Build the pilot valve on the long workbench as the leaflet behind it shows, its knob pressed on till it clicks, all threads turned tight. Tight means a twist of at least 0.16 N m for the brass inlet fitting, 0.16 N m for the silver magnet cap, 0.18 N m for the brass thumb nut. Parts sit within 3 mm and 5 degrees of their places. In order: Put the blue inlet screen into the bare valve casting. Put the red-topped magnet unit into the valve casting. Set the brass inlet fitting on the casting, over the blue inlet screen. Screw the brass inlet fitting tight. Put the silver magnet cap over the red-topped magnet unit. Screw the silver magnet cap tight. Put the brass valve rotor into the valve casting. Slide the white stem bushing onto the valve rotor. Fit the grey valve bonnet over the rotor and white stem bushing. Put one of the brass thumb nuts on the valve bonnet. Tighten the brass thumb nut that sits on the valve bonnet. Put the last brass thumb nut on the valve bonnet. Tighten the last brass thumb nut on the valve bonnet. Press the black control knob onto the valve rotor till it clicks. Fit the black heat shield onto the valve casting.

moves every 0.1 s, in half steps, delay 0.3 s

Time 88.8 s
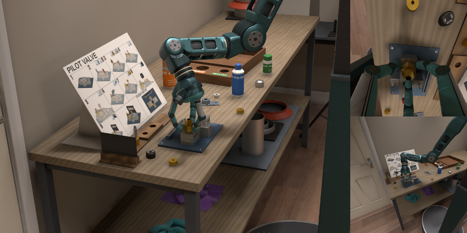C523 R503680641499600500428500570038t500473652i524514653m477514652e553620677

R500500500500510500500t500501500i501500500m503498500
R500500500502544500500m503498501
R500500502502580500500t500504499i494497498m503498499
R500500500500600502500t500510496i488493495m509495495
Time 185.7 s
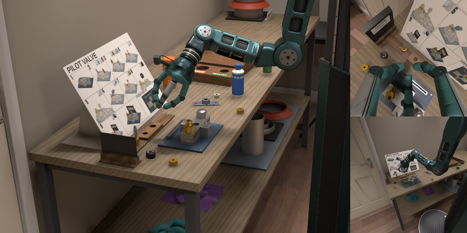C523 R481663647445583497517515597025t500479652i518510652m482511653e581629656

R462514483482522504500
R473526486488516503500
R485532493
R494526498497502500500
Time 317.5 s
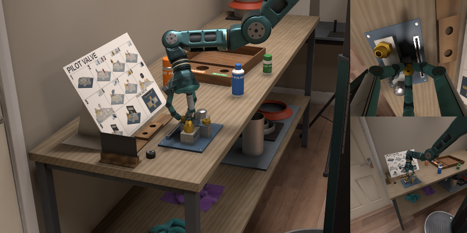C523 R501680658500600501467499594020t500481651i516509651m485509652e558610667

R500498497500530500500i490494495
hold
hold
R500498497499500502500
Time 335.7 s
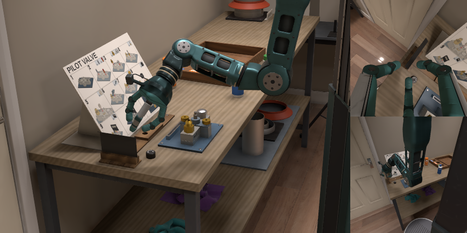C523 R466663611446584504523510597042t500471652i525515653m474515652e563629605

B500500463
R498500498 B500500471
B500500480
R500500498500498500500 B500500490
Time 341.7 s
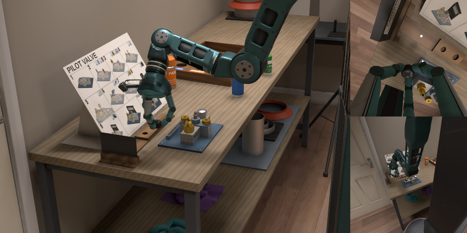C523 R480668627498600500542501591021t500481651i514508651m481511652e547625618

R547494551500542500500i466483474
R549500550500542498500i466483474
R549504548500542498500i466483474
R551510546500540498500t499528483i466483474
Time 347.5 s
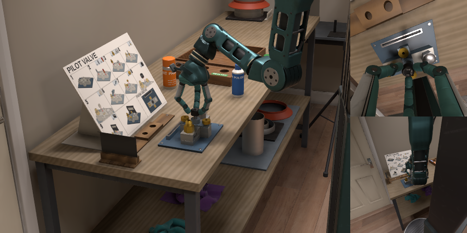C523 R509671655500600500595500530029t500477651i518510651m479512651e568629612

R425484447506468523500m498501501
R427486450507468523500
R427486450507468523500
R425484449509468523500
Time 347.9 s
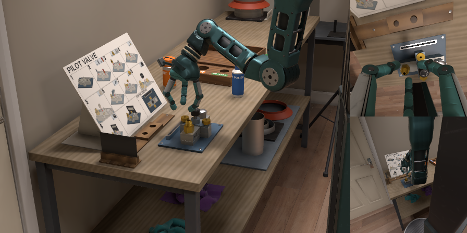C523 R497665647488599501588510547044t500470652i527516652m474515652e567629613

R425484449509468523500
R427486450511468523500
R427486450513468524500
R427484448515470524500
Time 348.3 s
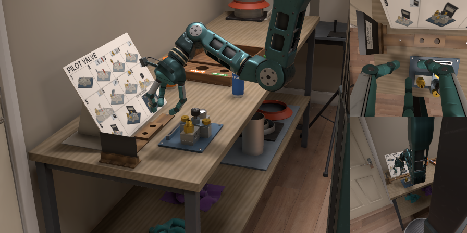C523 R482662637472596503573519566046t500469652i527516652m473516653e564629613

R425484449516470522500
R429488452516472522500
R440502459514476518500
R455516469511482513500
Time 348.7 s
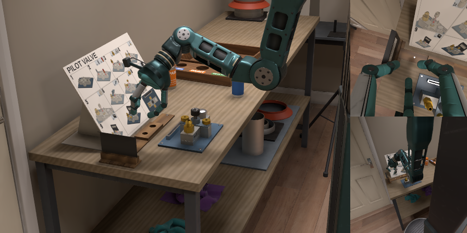C523 R466659626457590504553522582046t500469652i527516652m473516653e559628613

R476524483505490509500
R493526493502496504500
R502518500
hold
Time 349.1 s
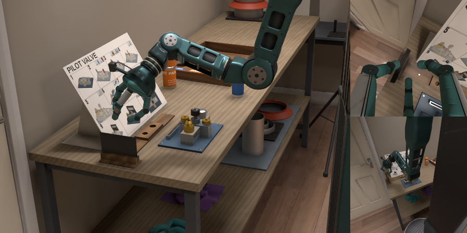C523 R453659618445584504535518592046t500469652i527516652m473516653e553627613

hold
R500500500
R500500500500500498500
R498502500499500488500
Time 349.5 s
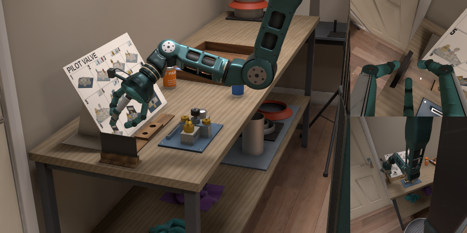C523 R452662617444583504533518592046t500469652i527516652m473516653e553627612

R494504497499500474500
R492506497498500466500
R492508497496500461500
R494510497496500459500
R494514497496500459500
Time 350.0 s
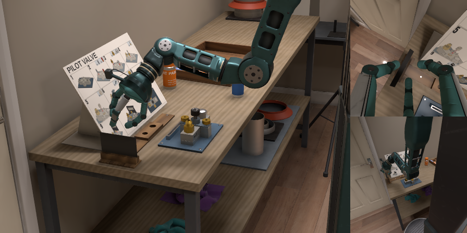C523 R452663617451587504535516592046t500469652i527516652m473516653e549626613

R494524497498500460500
R494532497498500464500
R494538497497500472500
R496542500498500480500
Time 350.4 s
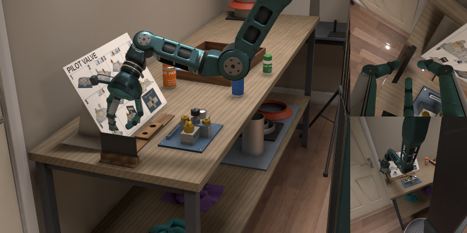C523 R451665616473596502538509592046t500469652i527516652m473516653e535620616

R498542500499498490500
R500536500498500496500
R502522500500500500500
hold
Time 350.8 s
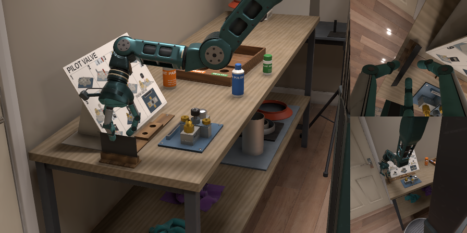C523 R451673616498600500539500592046t500469652i527516652m473516653e523612618

hold
Rt500502500i499499500m503498500
Rt500505500i497498500m505497500
hold
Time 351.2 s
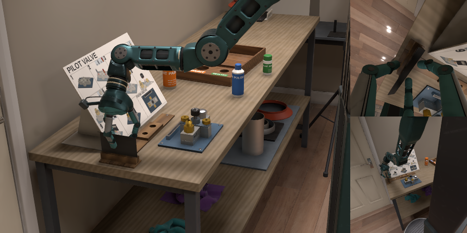C523 R451678616500600500539500592046t500469652i527516652m473516653e522611618

Rt500505500i497498500m505497499
Rt500505500i497498500m505497499
Rt500505500i497498500m504497500
Rt500505500i497498500m504498500
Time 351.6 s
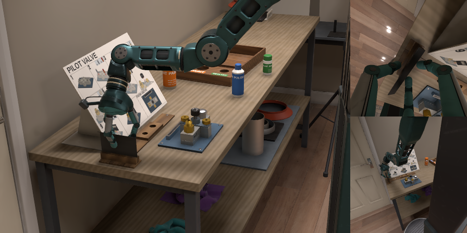C523 R451678616500600500539500592040t500472652i525515652m476514653e522611618

Rt500505500i497498500m503498500
Rt500505500i497498500m504498500
Rt500505500i497498500m504498500
Rt500505500i497498500m504498500
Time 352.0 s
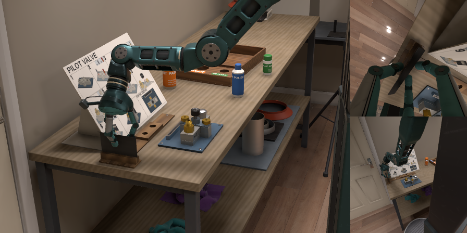C523 R451678616500600500539500592028t500479652i521512652m482511652e522611618

Rt500505500i497498500m504498500
Rt500505500i497498500m504498500
Rt500505500i497498500m504498500
Rt500505500i496498500m504498500
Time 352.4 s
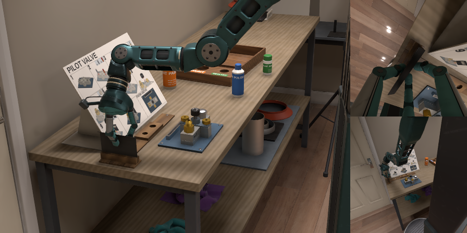C523 R451678616500600500539500592018t500485652i518510652m486508652e522611618

Rt500503500m502499500
Rt500499500i496498501m500500499
Ri496498500m500500499
Ri496498500
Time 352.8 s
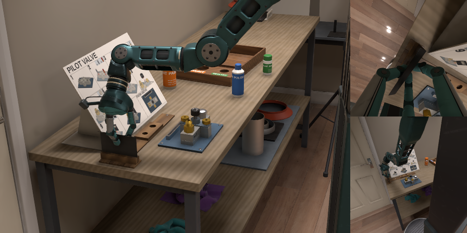C523 R451678616500600500539500592009t500490653i514508652m489506653e522611618

Ri495497499
Ri495497500
Ri497499500
Rt500511494i489494492m511493493
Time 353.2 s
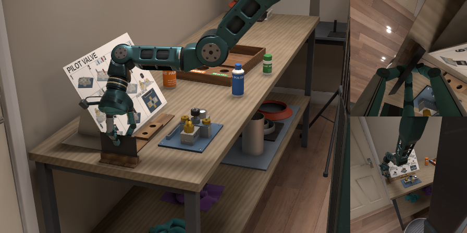C523 R451678616500600500539500592007t500489653i511506653m489506652e522611618

Rt500521488i478487483m523487484
Rt500527482i471483474m528484476
Ri473484476m525485480
Rm524486480
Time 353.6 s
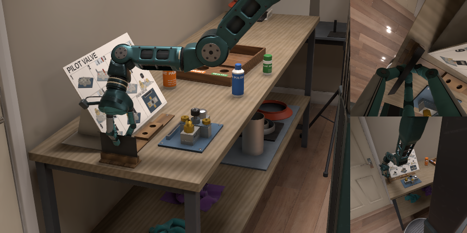C523 R451678616500600500539500592003t500489653i507504652m491505651e522611618

Rm525485479
Ri474484477
R498496500
R498482500
R500464500
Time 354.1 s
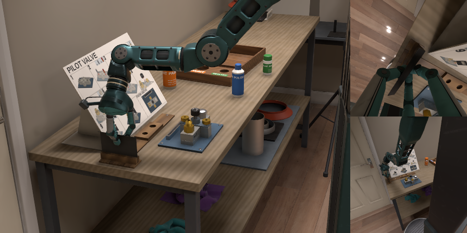C523 R451678616500600500539500592000t500491652i505503651m494503649e522611618

R509444507500508500500
R518436518500516500500i473484476
R531452532500526500500
R540480543500534500500
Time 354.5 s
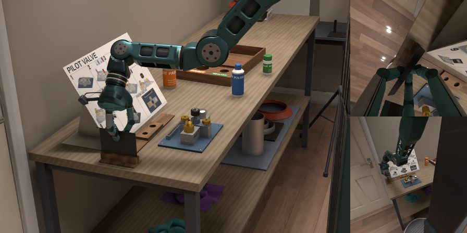C523 R451675616500600500539500592000t500491652i505503651m494503649e522611618

R543498547498540498500
R543502547498542500500
R543502547500542500500
R545502547502540500500
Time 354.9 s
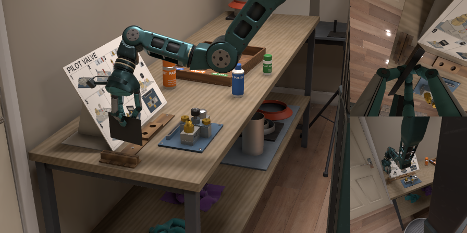C523 R458666623500600500556500583000t500491652i505503651m494503649e529616619

R543500547502540498500
R545502547500540498500
R543502547500540500500
R543502547500540500500
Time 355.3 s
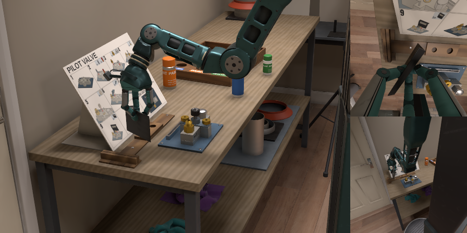C523 R466666632500600500578500563000t500491652i505503651m494503649e539621620

R543502547500540500500
R545502545500540500500
R545502545502540500500
R543500547502540498500
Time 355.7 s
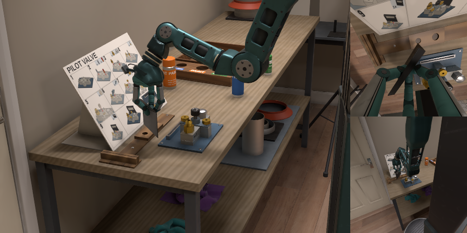C523 R475667642500600499593500538000t500491652i505503651m494503649e548625619

R543500547500540498500
R543502547500540500500
R543506545500540500500
R540508543502538500500
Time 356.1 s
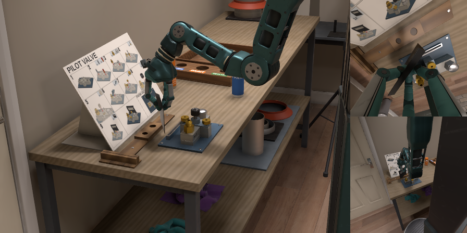C523 R483667650500600500599500514000t500491652i505503651m494503649e555627618

R527518527502524498500
R513526513502510498500
R502522502500502500500
hold
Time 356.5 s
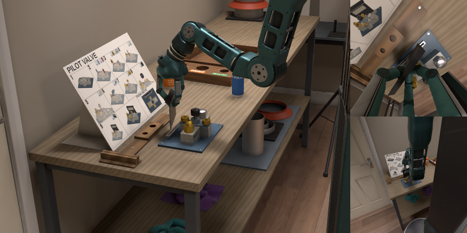C523 R492668660500600500599500486000t500491652i505503651m494503649e560628618

R498504500
R500502500
hold
hold
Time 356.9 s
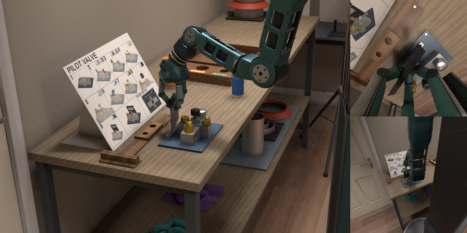C523 R493672661500600500598500481000t500491652i505503651m494503649e561628617

hold
R500500500500508500500
R500500500500514500500
R500500498500520500500
R502500498502522500500
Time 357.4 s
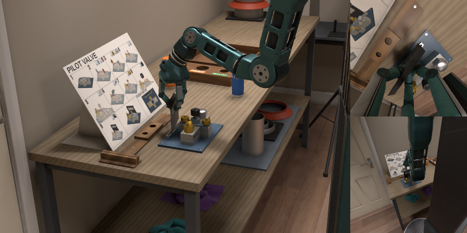C523 R493673661500600500598500481000t500491652i505503651m494503649e561628617

R502500500502520502500
R500500500502518502500
hold
R500502500500504500500
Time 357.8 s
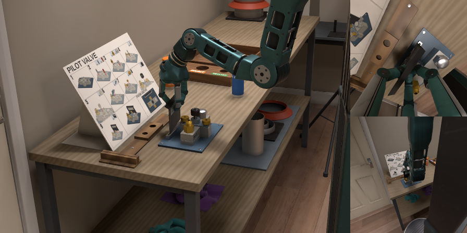C523 R493673661500600500595500469000t500491652i505503651m494503649e562628616

R502508500
R502514500
R500512500
hold
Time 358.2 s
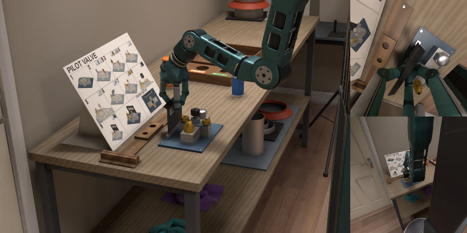C523 R493673661499600501592501462000t500491652i505503651m494503649e562628615

hold
R500498500
hold
R502504498502500502500
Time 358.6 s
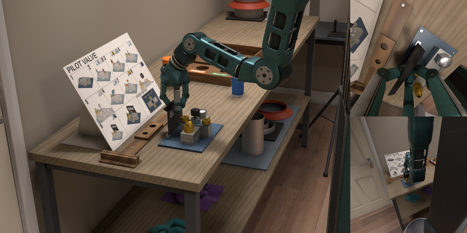C523 R494676661499600501592501461000t500491652i505503651m494503649e562628615

R502508498502500504500
R502510498503500506500
R502510500503500506500
R502506500501500506500
hold
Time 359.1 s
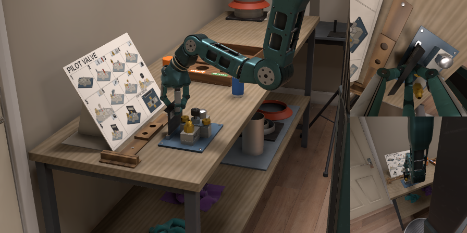C523 R494677661497600502592503461000t500491652i505503651m494503649e564629614

R500500500
hold
hold
hold
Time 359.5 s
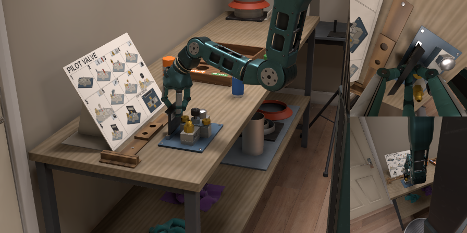C523 R494678661494600502592506461000t500491652i505503651m494503649e566629613

Rt500520488i478487483m520489486
Rt500515492i485491489m513492491
Rt500511494i489494492m509495494
Rt500509496i492495495m506496497
Rt500507497i494496496m504498498
Rt500505498i496498498m503498499
Rt500502499i498499499m501499499
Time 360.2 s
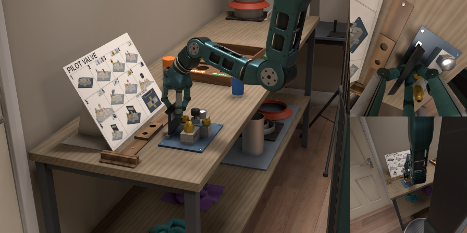C523 R494678661494600502592506461000t500491652i506503651m494503650e566629613

Rt500500499i499500500m500500499
Rt500500499i500500499m500500499
Rt500499499i501501499m499501499
Rm501500500
Rt500499500i502501500m499500500
Rt500499500i502501500
Rt500498500i503501500m499501500
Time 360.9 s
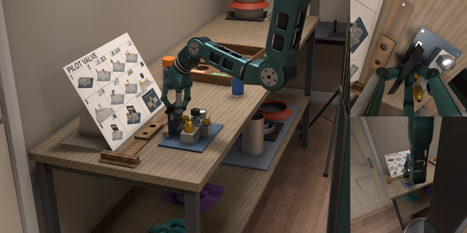C523 R494678661494600502592506461004t500487653i508504651m492505650e566629613

Rt500492500i508505501m492505502
Rt500487500i513508501m486508502
Rt500484500i516509501m484510502
Rt500489500m488507501
hold
Rm497502500
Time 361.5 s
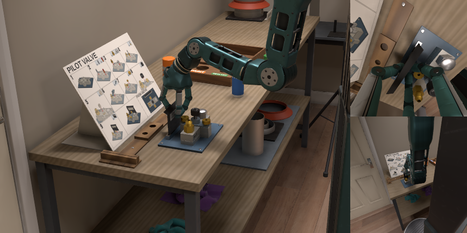C523 R494678661494600502592506461020t500480653i515509652m486508651e566629613

hold
R500498500
R500486500
R500466500
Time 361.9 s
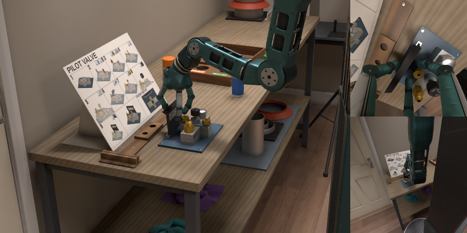C523 R494678661494600502592506461045t500469653i527516652m474515652e566629613

R498440500
R496422496500498500500
R492414481502490504500
R484420464501480510500
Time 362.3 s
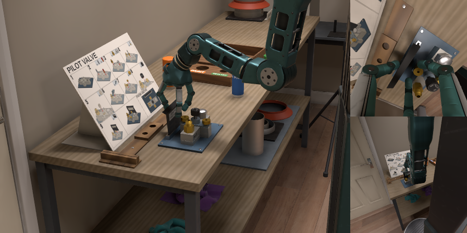C523 R494675661494600502592506461045t500469653i527516652m473515652e565629613

R477438449502474514500
R474458441504470517500
R473470437506468519500
R471472436506466519500
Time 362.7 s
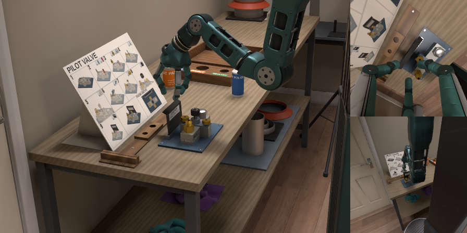C523 R492657656489599503595512470045t500469653i527516652m473515652e564629614

R471472436508468519500
R471474436508468519500
R471474436510468521500
R473474437510468519500
